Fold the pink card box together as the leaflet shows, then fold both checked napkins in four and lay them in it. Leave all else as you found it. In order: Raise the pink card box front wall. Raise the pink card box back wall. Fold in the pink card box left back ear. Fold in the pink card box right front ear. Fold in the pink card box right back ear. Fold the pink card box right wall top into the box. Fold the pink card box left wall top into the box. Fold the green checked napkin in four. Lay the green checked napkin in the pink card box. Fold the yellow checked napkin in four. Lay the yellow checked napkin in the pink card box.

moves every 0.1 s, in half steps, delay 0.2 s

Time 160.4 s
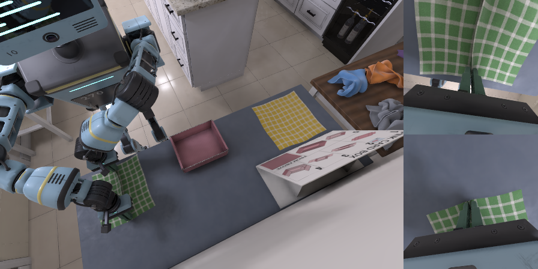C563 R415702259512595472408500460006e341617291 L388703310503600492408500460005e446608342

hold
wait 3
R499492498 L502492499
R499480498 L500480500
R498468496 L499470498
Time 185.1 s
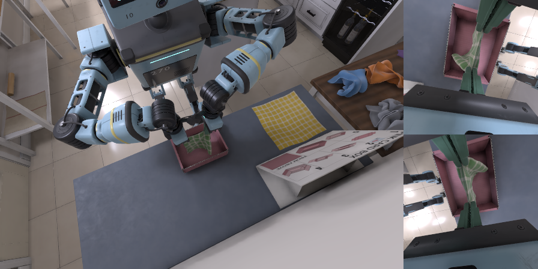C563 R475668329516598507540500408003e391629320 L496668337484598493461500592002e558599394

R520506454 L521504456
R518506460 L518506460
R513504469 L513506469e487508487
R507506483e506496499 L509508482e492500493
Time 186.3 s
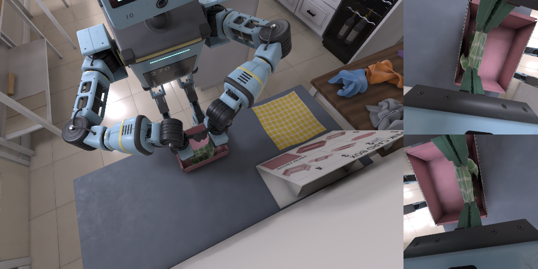C563 R479678320516598507540500408003e394633320 L499678328484598493460500592002e557606389

R485538537 L484538535e503504501
R484538535 L484536535e500500500
R486536534 L486536534
R486534534 L486534534
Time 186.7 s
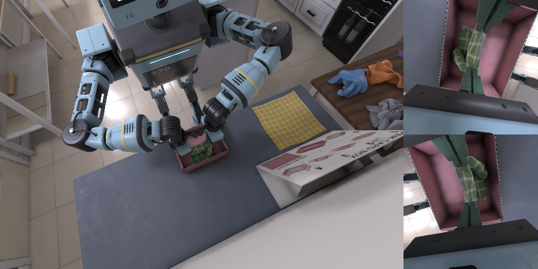C563 R476686327516598507540500408003e390638321 L496687336484598493460500592002e558608390

R487532531 L487532531
R487530529 L487528529
R487526527e490508503 L488528526
R487522524 L489524523
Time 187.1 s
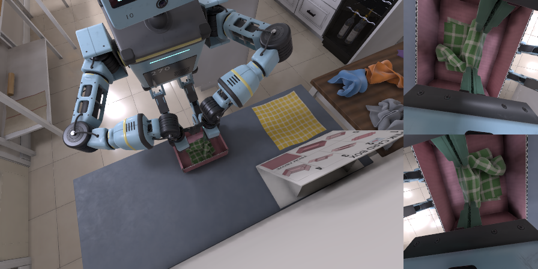C563 R473694334516598507540500408003e387642322 L493694343484598493460500592002e558610390

R492518520 L490518521
R494514514 L495514516
R495510512 L496510511
L496506506
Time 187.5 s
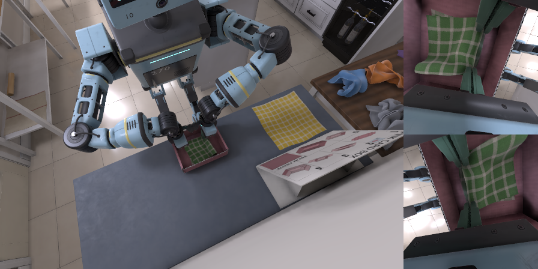C563 R470699340516598507540500408003e386645322 L491699348484598493460500592002e558611389

hold
hold
hold
hold
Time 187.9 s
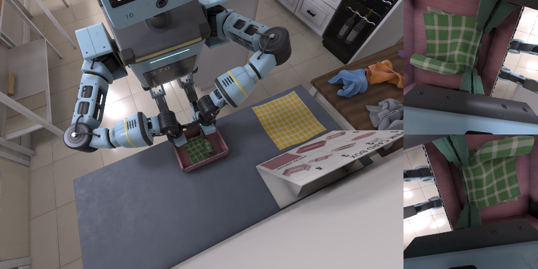C563 R470700341516598507540500408003e385645323 L490701350484599493460500592002e558612389

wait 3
R499502503500500500515 L501500502500500500514
R499500503500500500517 L499498503500500500518
R499498503 L499496503
R499492503500500500506 L499492503500500500505
R500482500 L500482500e500482504
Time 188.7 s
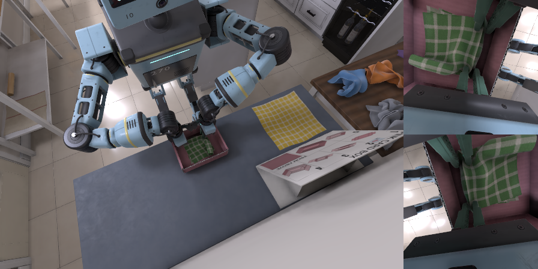C563 R470700342516598507540500408018e385645323 L490701350484599493460500592019e558612389

R501470497500500500504 L501472497500500500504
R504456494 L502456495
R505444488500500500506 L505444488500500500506
R509438482 L506438481
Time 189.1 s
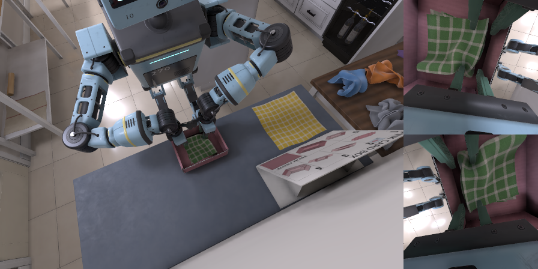C563 R469696342516598507539500408028e385644322 L490697350484599493460500592028e558609390

R511438477500500500506e511460495 L511438477501500502506e501474511
R513444471 L513446473
R513454471 L513456471500500500500
R509476482 L506476481
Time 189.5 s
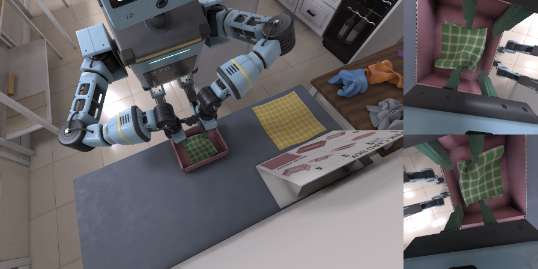C563 R471683338517598507539500408040e386637321 L492684346484598493460500592040e559603393

R504492494 L501490493
hold
hold
R496500504501512502500 L521498489500486500500
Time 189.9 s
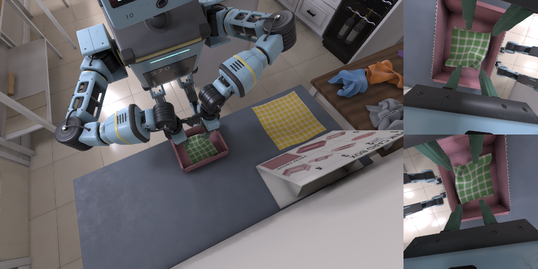C563 R473677334516598507540500408040e388633321 L493677342484598493460500592040e559601393

R490498512501526502500 L542496477498472501500
R493496517499532503500 L549494473496468500500
R495496518499532503500 L546494475496470500500e515494517
R496498520501532502500 L543494474496468502500e512494514
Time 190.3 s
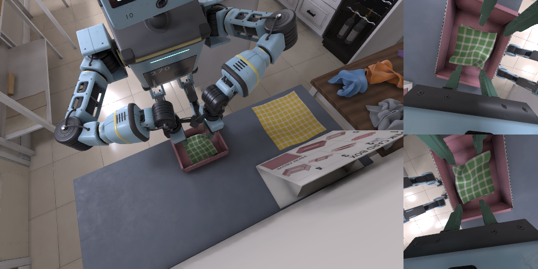C563 R472676335516598506531501405040e387633321 L498677340484598491451500587040e561601395

R498498519501530502500 L540496473496468502500e508492512
R503498519501530502500 L539496474496470502500
R506498521501532502500 L539498474496470500500
R509500522502532504500 L536500473496468500500
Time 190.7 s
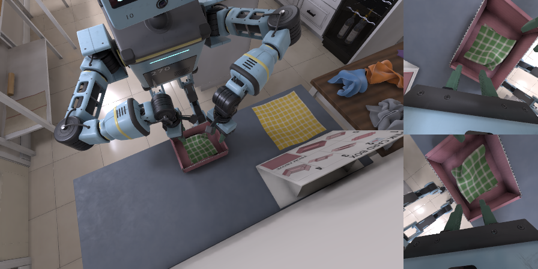C563 R471676339516599502507501400040e388632321 L507676334486598485432502573040e564600398

R511498521501530502500 L531498473496468502500
R511498521501530502500 L530498474496468502500
R513500522501532502500e529490499 L528500475496468500500e497492499
R519500524501532502500 L526500476496470500500e493488499
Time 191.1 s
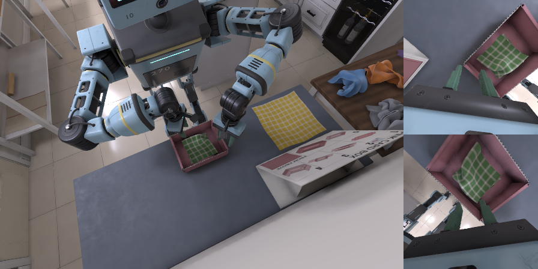C563 R473676344515599499483502401040e392632320 L515675328490597479416503555040e565600399

R522500522501532502500 L522498478496470502500
R524500522501532502500 L522500476496468502500
R527500522501530502500 L520500477496468500500
R529500523501530502500 L518502478496468500500
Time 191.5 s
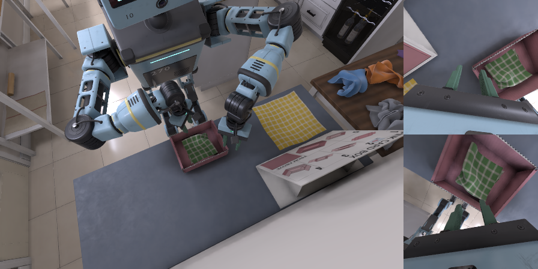C563 R477675349513599496459502409040e399631321 L521675323494597475406503533040e564599399

R532500524499532503500 L513500478496470500500
R534500523499532503500 L512502479496470502500
R538502522501530502500 L511502481496468502500e484492490
R542502522501530502500 L509502482496468500500
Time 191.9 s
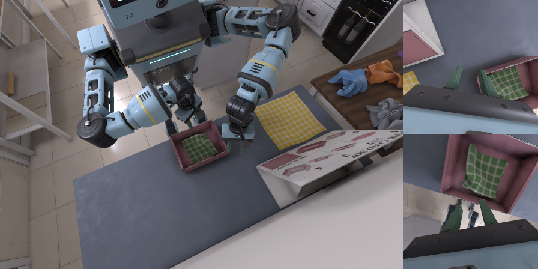C563 R483675354510599494439501421040e410630322 L524675318501596471400503509040e561598397

R542500522501532502500 L506500481494470501500
R546500520501532502500 L503502483496470502500
R550502520501530502500e554492522 L501504484496468502500
R552504519500530500500 L497504486496468502500e484504486
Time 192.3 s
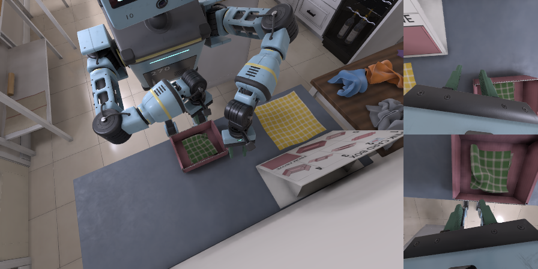C563 R491676358507599493424501436040e421630325 L526676314506595469401502488040e558597394

R548502516500528500500 L498502487496472500500e491514487
R531502509500518500500 L498502492497482499500
R511500504
R500500500
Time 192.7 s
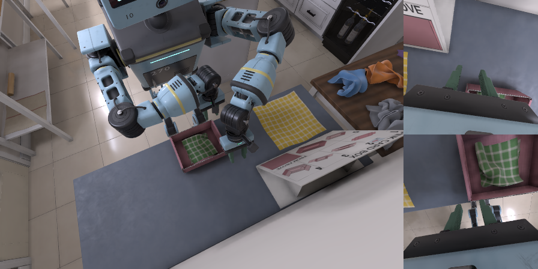C563 R503676363504600492409500458040e433629331 L526676310513594469407500463040e555599391

hold
hold
B500502500
B500506500
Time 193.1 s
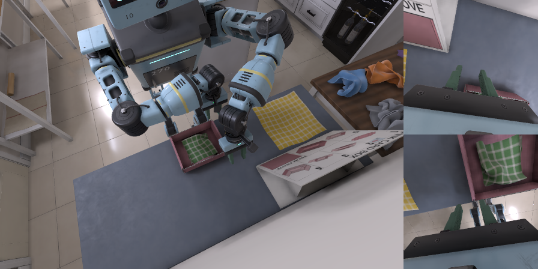C563 R504676363504600492408500460040e435629331 L526676310514594469408500460040e554599390

B500509500
B500513500
B500516500
B500520500
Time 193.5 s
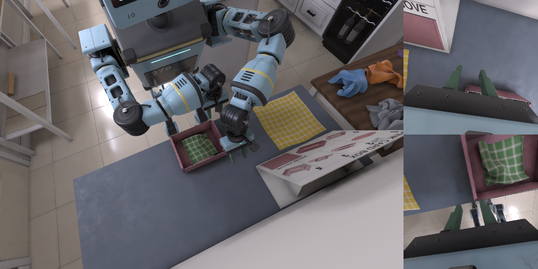C563 R506676364504600492408500460040e436629332 L528676311514594469408500460040e556599391

B500523500
B500526499
B500528499
B501530500
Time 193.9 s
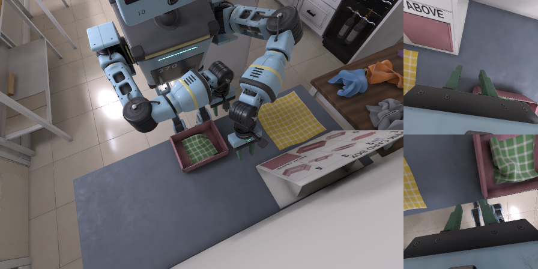C563 R514676368504600492408500460040e444629336 L536676314514594469408500460040e564599395

B501533500
B500535500
B500536499
L501498502 B500537499
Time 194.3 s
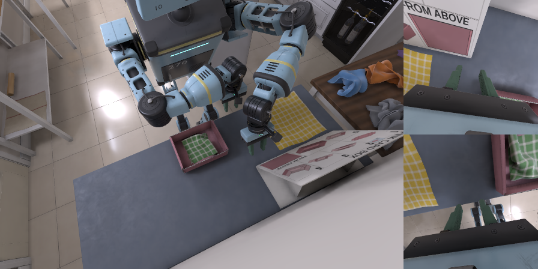C563 R526676373504600492408500460040e456629341 L548676319514594469408500460040e576599400

B500538500
B500538500
B500538499
B500538499
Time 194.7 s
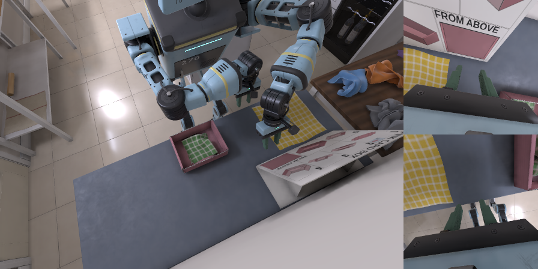C563 R541676379504600492408500460040e471629347 L563676326514594469408500460040e591599406

B501537500
B501536500
B500535500
B500533499
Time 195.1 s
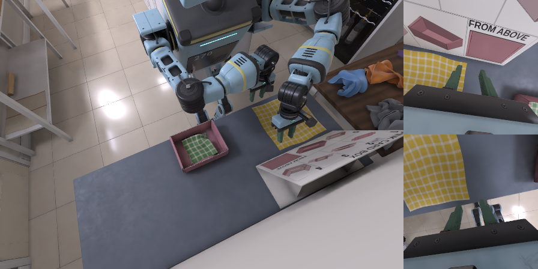C563 R556676386504600492408500460040e486629354 L578676332514594469408500460040e606599413

B500530499
B500528500
B500525500
B500522500
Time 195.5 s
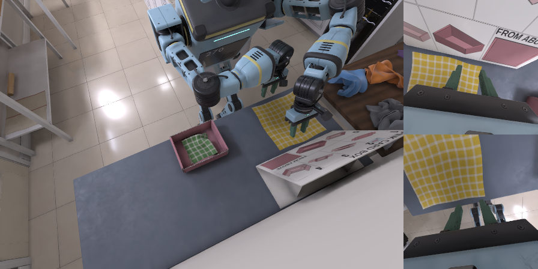C563 R570676391504600492408500461040e500629359 L591676338514594469408500461040e620599418

B500520500
B500516500
B500512500
B500509500
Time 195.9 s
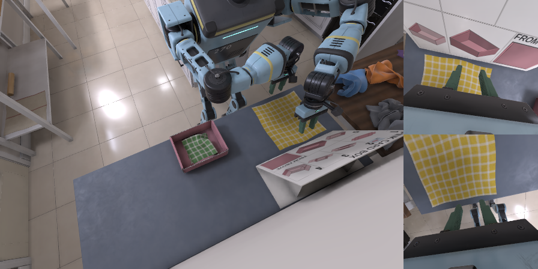C563 R579676395504600492408500461040e509629364 L600676342514594469408500461040e629599422

B500506500
hold
hold
hold
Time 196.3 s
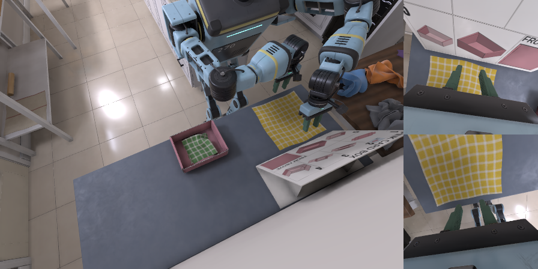C563 R583676397504600492408500461040e513629365 L604676343514594469408500461040e633599424

R503520501 L503520501
R507540501 L507540501
R510554502 L510556502503500501500
R510562502 L511562499503500501500
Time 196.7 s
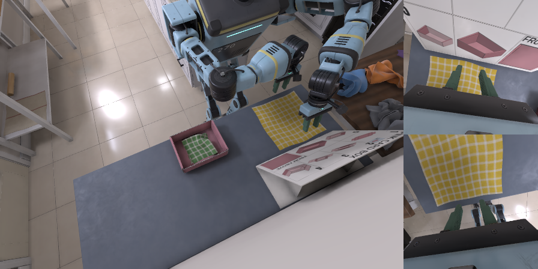C563 R583677397504600492408500461040e513630365 L604676343514594469408500461040e633600423

R511566504 L509568500503500501500e498534487
R511564504 L510566502503500501500e504544489
R508556503 L510556502e511548495
R505546502e502516504 L507548501501500502500e509542496
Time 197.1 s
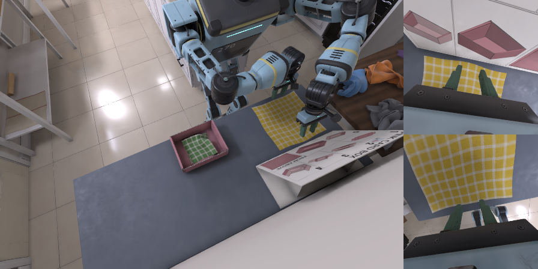C563 R585691397504600492408500461040e515637367 L607691343513595471408500461040e634607421

R504530500e503510505 L504528500
R502516499 L502516499
R498512501 L500512500
R500510500 L498510501
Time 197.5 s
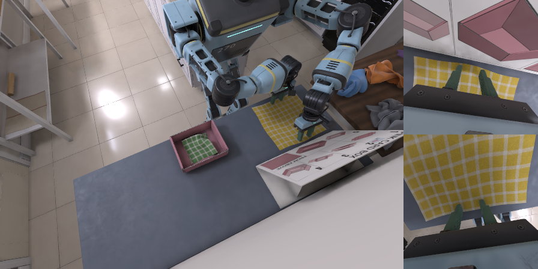C563 R587701397504600492408500461040e516642368 L608701344512595472408500460040e635615420

L500506500
hold
hold
R500502500500498500490 L500504500502500499490
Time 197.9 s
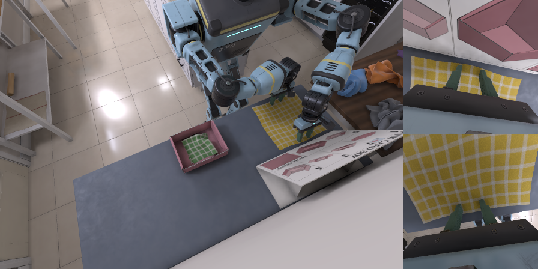C563 R587703398504600492408500461040e516643368 L608703344512595471408500460040e635617420

R500502500500498500490 L500504500502500499490
L500504500500500500490
R500502500500500500503 L501504502500500500503
R500502500500500500495 L501504502500500500495
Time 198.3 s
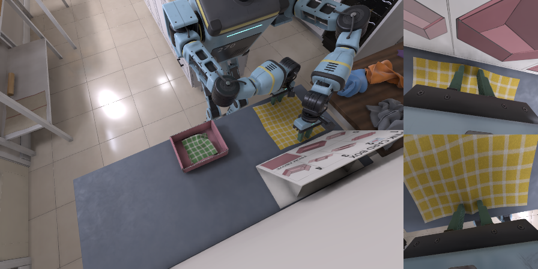C563 R587703398504600492408500460030e515643368 L608703343512595472408500460030e635617420

L501504502502500499490
hold
L500504500500500500503
hold
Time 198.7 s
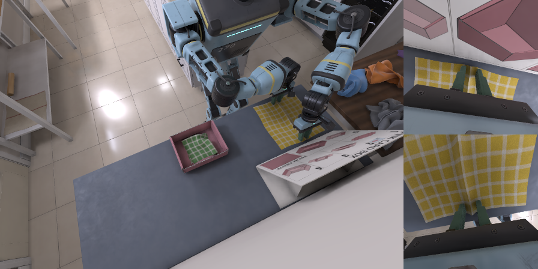C563 R587703398504600492408500460025e515643368 L608703344512595472408500460023e635617420

R500502500500500500492 L500504500500500500490
L500504500502500499490
R500502500500500500503
L501504502500500500504
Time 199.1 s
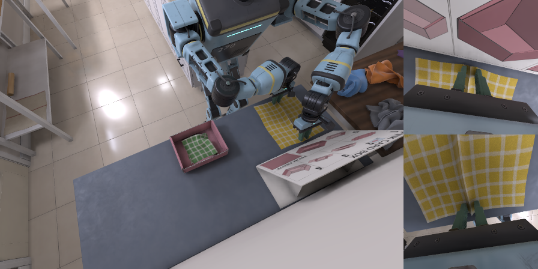C563 R587703398504600492408500460017e515643368 L608703343512595471408500460016e635617420

hold
R500502500500500500490 L502504499500500500490
R500502500500500500490 L500504500502500499490
L501504502
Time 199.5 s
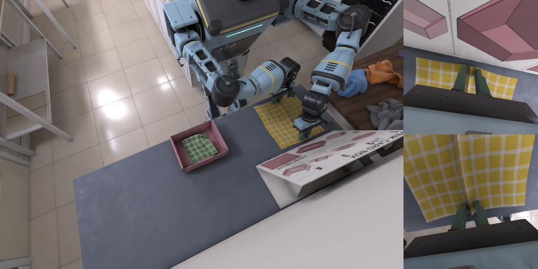C563 R587703398504600492408500460020e515643368 L608703344512595471408500460019e635617420

R500502500501500502503 L501504502500500500503
R500502500501500502497 L501504502500500500497
L500504500
hold
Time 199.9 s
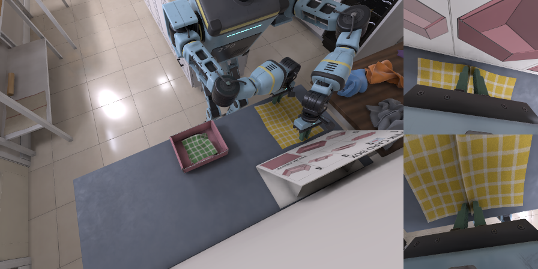C563 R587703398503600492408500460013e516643369 L608703344513595471408500460013e635617420

R500502500500500500503 L500504500501500502504
R500502500500500500495 L500504500501500502495
hold
hold
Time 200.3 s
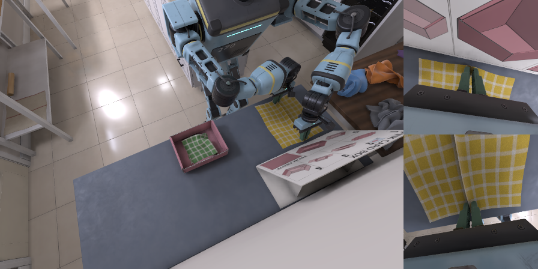C563 R587703398503600492408500460006e516643369 L608703344512595472408500460007e635617420

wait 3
R499490498 L500494500
R499480498 L500482500
R502470499 L502468499
R501464502 L501462502
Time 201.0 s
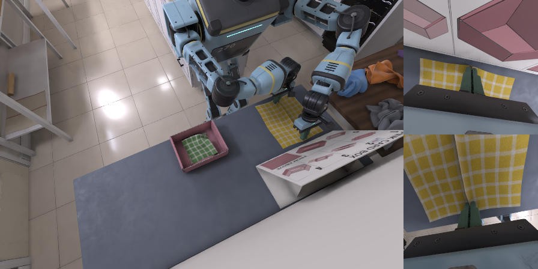C563 R587702398503600492408500460002e516643368 L608702344512595472408500460002e635617420

R501460502 L501460502
R500458500 L503458501e502474508
R500454500e503472496 L502456499e501468506
R500452500e501466497 L500452500
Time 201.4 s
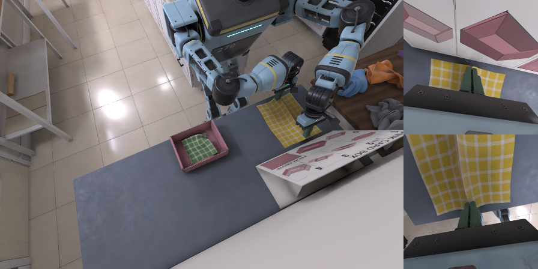C563 R587695398504600492408500460002e516639368 L608695344512595472408500460002e636613422

R503452501 L502450499
R503456501 L503456501
R500454500 L503456501
R500456500 L501456502
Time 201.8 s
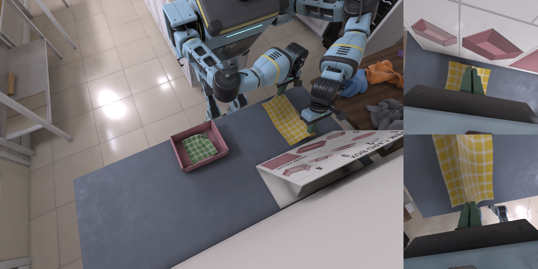C563 R587684398504600492408500460002e516633367 L609684344512595472408500460002e637606423

R500460500 L500458500
R501464502 L502464499
R502468499 L502468499
R502474499 L502474499
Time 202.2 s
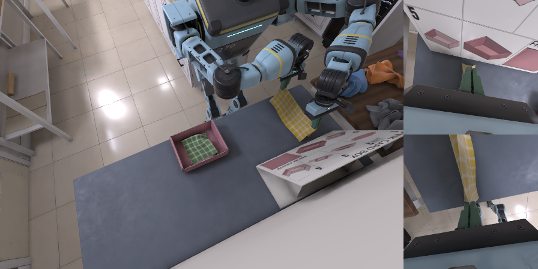C563 R587675398504600492408500460002e517628367 L609675344512595472408500460002e637602425

R500486500 L500486500
L500496500
R500500500
hold
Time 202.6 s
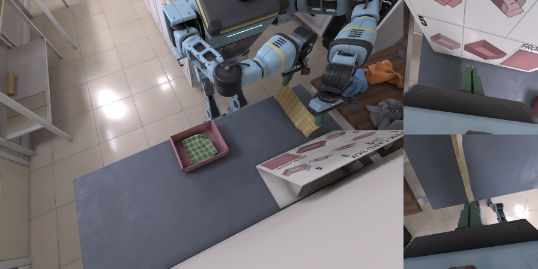C563 R587669398503600492408500460002e517625368 L609669344512595472408500460002e637600426

hold
hold
hold
hold
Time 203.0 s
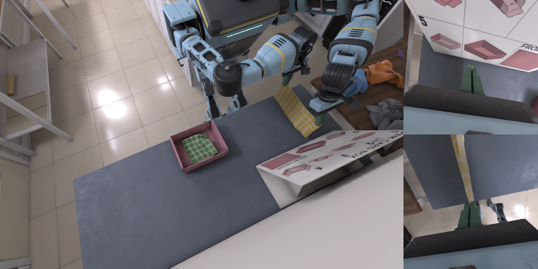C563 R587669398503600492408500460002e517625368 L609669344512595472408500460002e637600426

hold
hold
hold
hold
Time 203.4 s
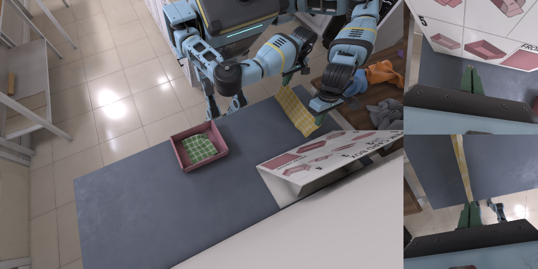C563 R587669398503600492408500460002e517625368 L609669344512595472408500460002e637600426

hold
hold
hold
hold
